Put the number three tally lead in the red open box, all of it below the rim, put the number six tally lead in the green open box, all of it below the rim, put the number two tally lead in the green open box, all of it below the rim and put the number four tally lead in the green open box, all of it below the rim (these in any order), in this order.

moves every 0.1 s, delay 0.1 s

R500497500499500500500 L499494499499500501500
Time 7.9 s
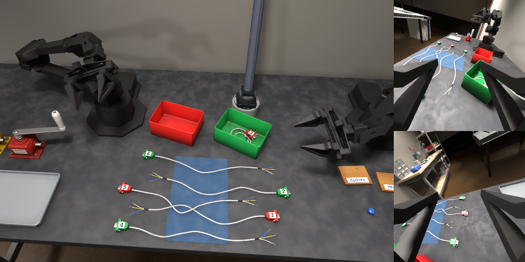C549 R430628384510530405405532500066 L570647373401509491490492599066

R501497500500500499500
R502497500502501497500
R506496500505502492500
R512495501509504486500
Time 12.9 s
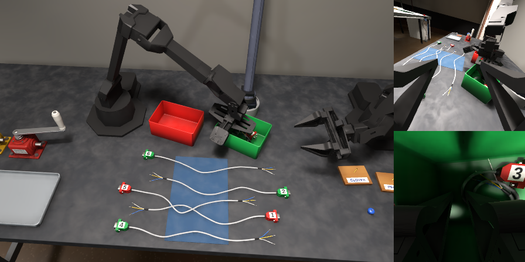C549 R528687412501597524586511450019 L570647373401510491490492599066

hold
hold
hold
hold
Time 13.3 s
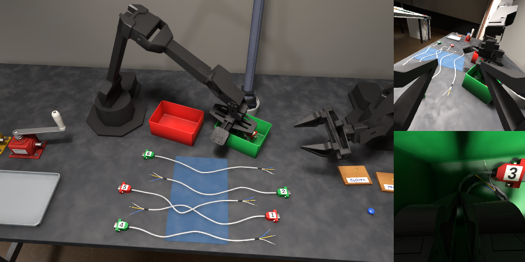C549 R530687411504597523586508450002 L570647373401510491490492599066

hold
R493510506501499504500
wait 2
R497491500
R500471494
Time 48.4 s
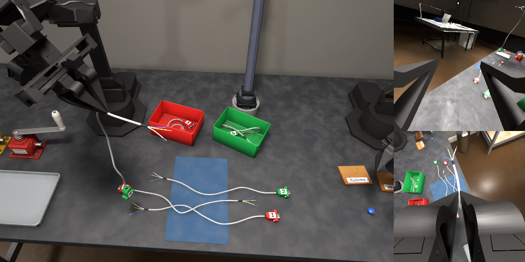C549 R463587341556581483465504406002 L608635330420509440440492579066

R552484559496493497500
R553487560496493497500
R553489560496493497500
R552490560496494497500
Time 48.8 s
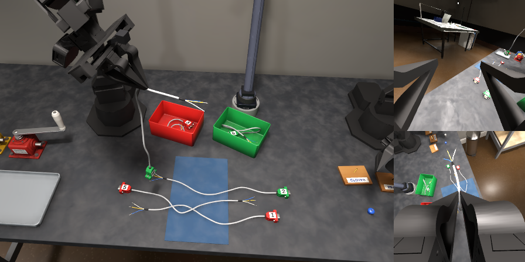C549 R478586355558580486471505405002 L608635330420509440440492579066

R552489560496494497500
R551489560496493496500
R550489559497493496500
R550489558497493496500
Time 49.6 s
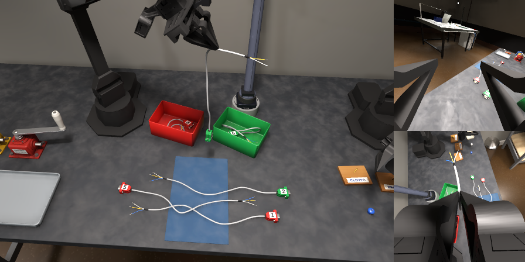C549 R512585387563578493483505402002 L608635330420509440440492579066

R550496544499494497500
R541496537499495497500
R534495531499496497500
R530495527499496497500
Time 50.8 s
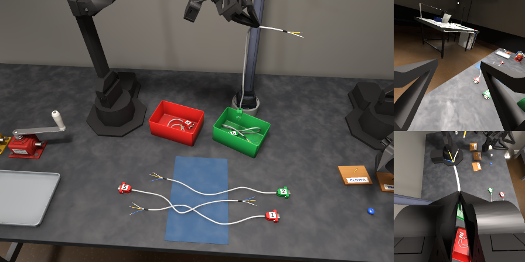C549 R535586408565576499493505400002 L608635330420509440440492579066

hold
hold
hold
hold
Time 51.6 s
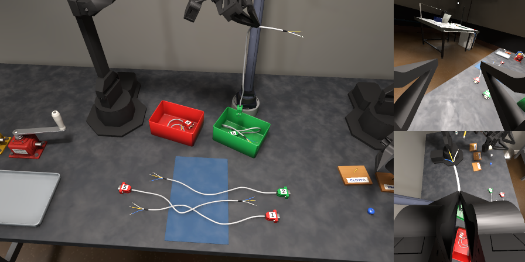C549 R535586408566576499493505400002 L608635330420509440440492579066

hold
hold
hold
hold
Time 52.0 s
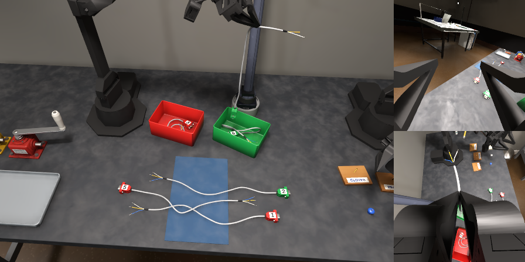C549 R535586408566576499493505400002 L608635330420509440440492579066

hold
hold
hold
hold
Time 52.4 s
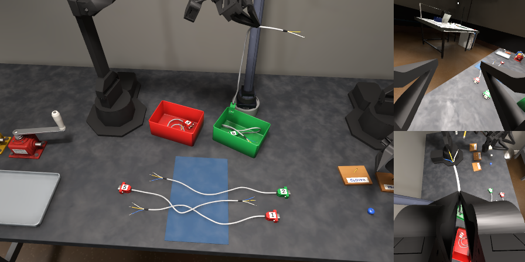C549 R535586408566575499493505400002 L608635330420509440440492579066

hold
hold
hold
hold
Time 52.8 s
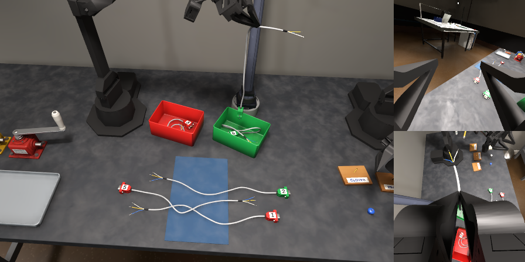C549 R535586408566575499493505400002 L608635330420509440440492579066

hold
hold
hold
hold
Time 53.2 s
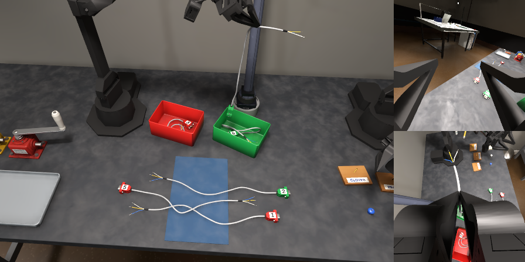C549 R535586408566575499493505400002 L608635330420509440440492579066

hold
hold
hold
hold
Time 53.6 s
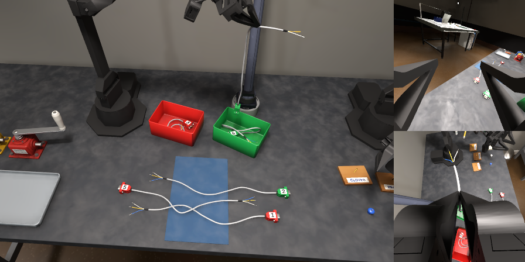C549 R535586408566575499493505400002 L608635330420509440440492579066

hold
hold
R489502498499503497500
R477510495499505495500
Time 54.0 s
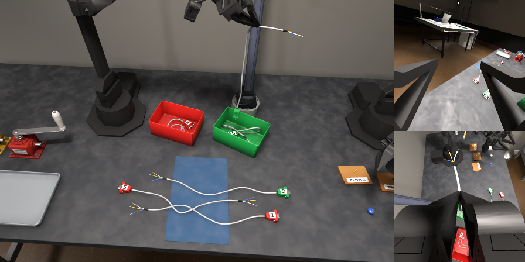C549 R535586408566575499493505400002 L608635330420509440440492579066

R461521495501508495500
R453525497502509494500
R467532499503508492500
R489536498503508488500
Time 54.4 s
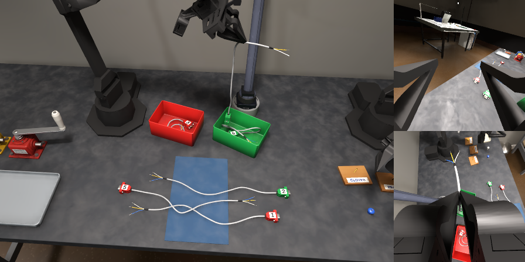C549 R527597406566575495486507401002 L608635330420509440440492579066

R519534494500507483500
R541529488497507480500
R556524485496507478500
R567527483497507480500
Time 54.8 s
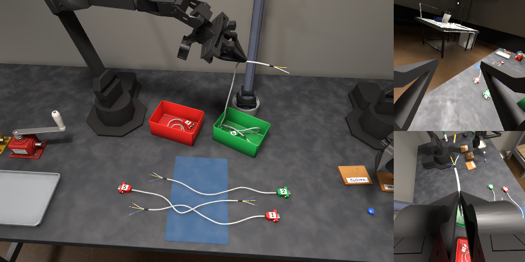C549 R532608404577564490479509403002 L608635330420509440440492579066

R569529483500507484500
R566530484502506489500
R555536487504505494500
R543541491505505498500
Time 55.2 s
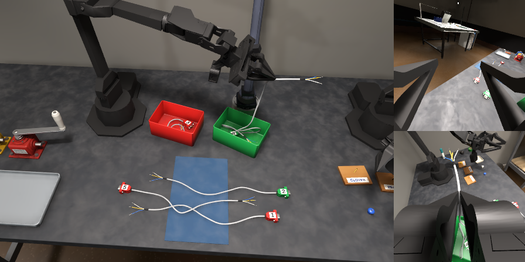C549 R553619398584552484474512404002 L608635330420509440440492579066

R521551499507503503500
R499555507509502508500
R474545516510499512500
R456531522511498515500
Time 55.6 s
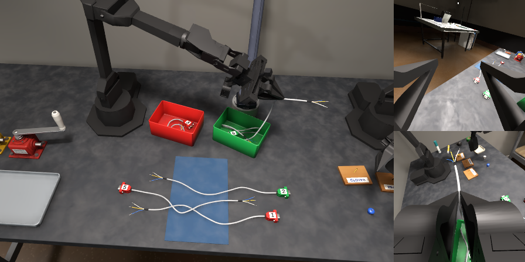C549 R558636397581557485470518406002 L608635330420509440440492579066

R446523527512497517500
R443515529512497515500
R442517529512497515500
R444524529512497515500
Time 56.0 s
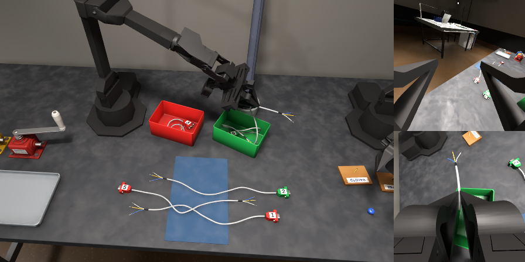C549 R543649406567574497468525408002 L608635330420509440440492579066

R452535526512497515500
R463545522511497516500
R477547516511497517500
R489547511512497519500
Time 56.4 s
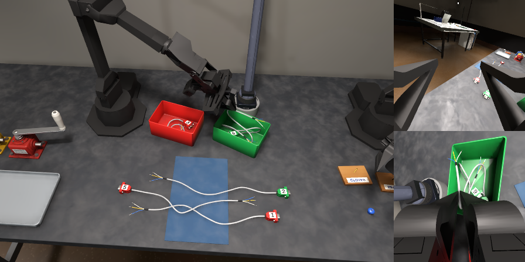C549 R529662414552585509467530411002 L608635330420509440440492579066

R497544506513497520500
R504536502513497519500
R508529499512497517500
R508523497510497514500
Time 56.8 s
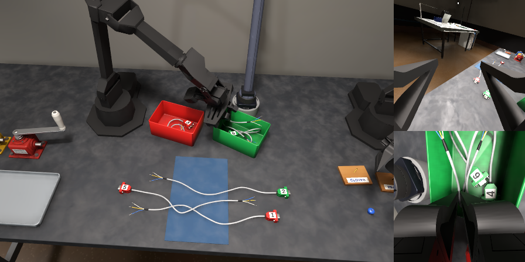C549 R527677417531592523463534414002 L608635330420509440440492579066

R507514497
R505506497504500504500
R504500498
hold
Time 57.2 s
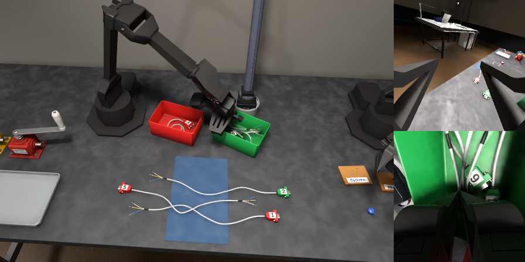C549 R528682416521593531461537415002 L608635330420509440440492579066

R503493499499500498500
hold
hold
hold
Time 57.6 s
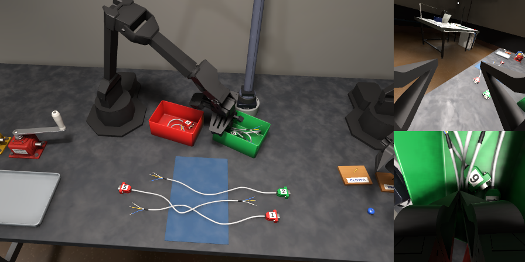C549 R528682416521593531461537416002 L608635330420509440440492579066

hold
R503492500500500498514
hold
hold
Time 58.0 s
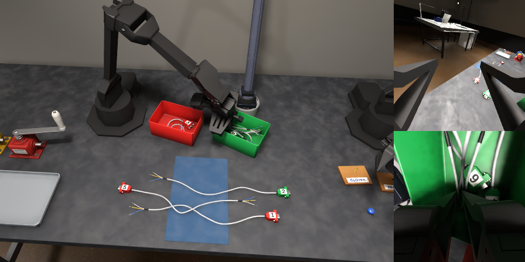C549 R528682416521593531461537415013 L608635330420509440440492579066

hold
R503488498498500497500
R501479496496498495500
R499468493492495492500
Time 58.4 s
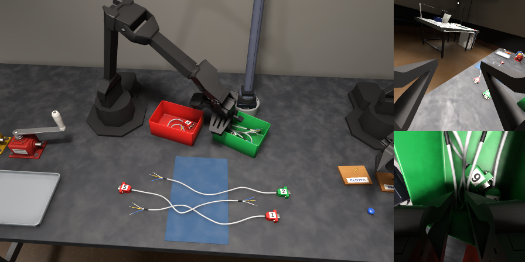C549 R527682416520593531461536415016 L608635330420509440440492579066

R498457490488492487500
R497450488484490483518
R499449487482489481500
R502448487482488481540
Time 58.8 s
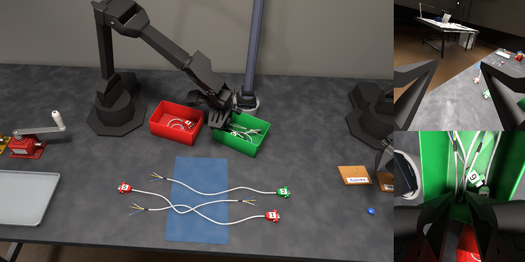C549 R526674413527594522472530409023 L608635330420509440440492579066

R505448490482488481536
R508448492482488481500
R510448493481488481500
R510451493483489482500
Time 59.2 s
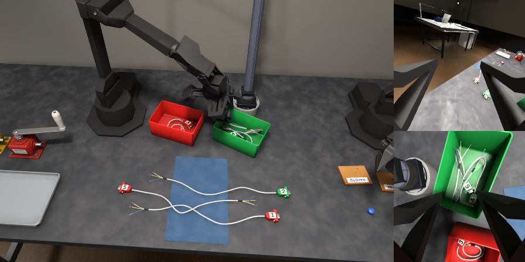C549 R527662410540591510488516402059 L608635330420509440440492579066

R509456494485491484500
R506464495489494488500
R504473498493496491500
hold
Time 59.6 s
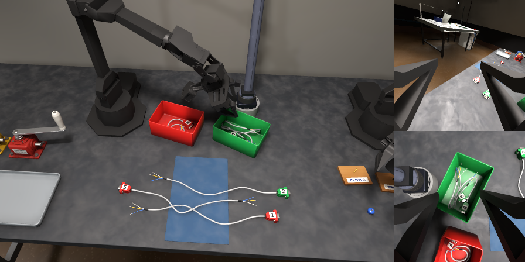C549 R530654408550586501498503400063 L608635330420509440440492579066

hold
R501484501
R497486496499501496500
R490489486499504496500
R479494472499508497500
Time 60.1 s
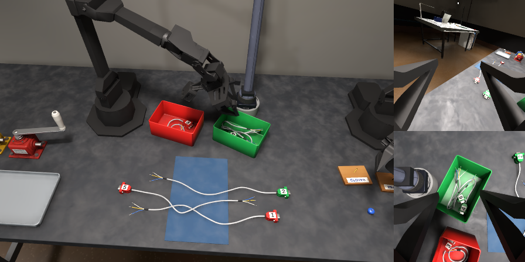C549 R530653408551586501500501400063 L608635330420509440440492579066

R469499460499513497500
R461502451498516497500
R457504447498517498500
R454506444498518498500
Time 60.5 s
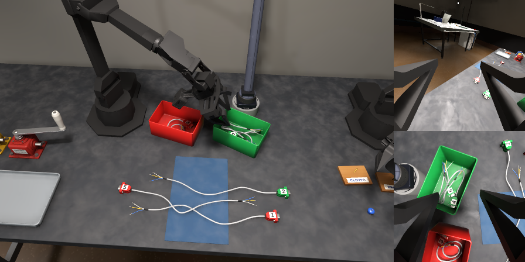C549 R522656398550586496490501401063 L608635330420509440440492579066

R454509444499518498500
R454511443499519498500
R453514443498519498500
R454520445498520499487
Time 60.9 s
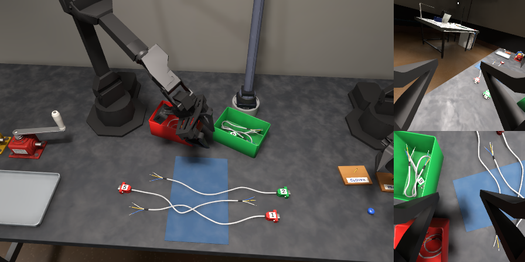C549 R508662381548587487472501404063 L608635330420509440440492579066

R456528448499520500500
R463535457500519501480
R475536471501514501500
R485531484500509501500
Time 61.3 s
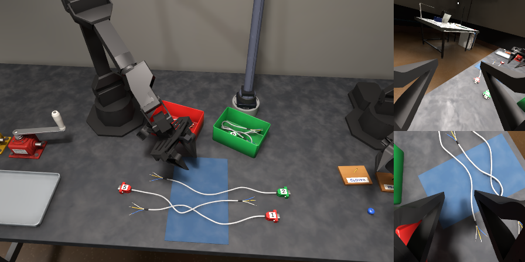C549 R494669365544586476453500412042 L608635330420509440440492579066

R493520493500505500500
hold
R499504498
hold
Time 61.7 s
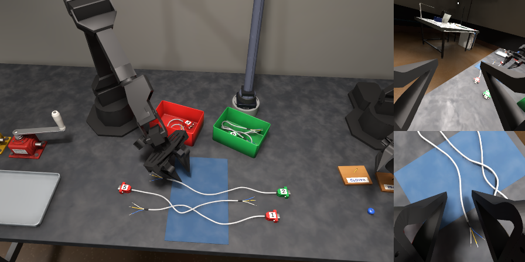C549 R491677361542587473446500416038 L608635330420509440440492579066

R499505498
R499512498501499500500
R498518499
R498522499501499499500
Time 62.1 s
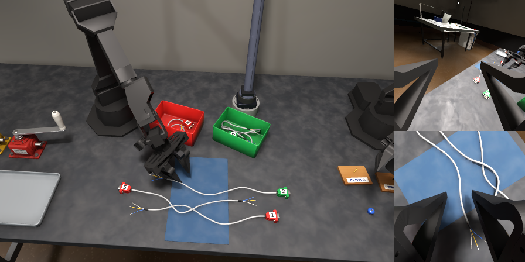C549 R491678361542587473447500415038 L608635330420509440440492579066

R498522499
R498520499
R498516499
R499511499
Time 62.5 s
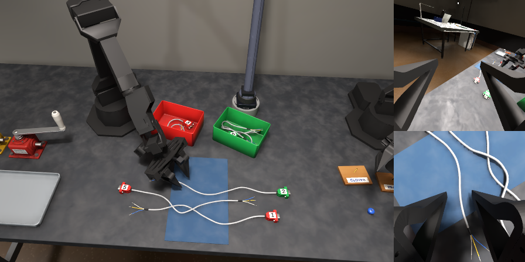C549 R490685361543587475449501414038 L608635330420509440440492579066

R499506499
hold
R499501499500501500462
hold
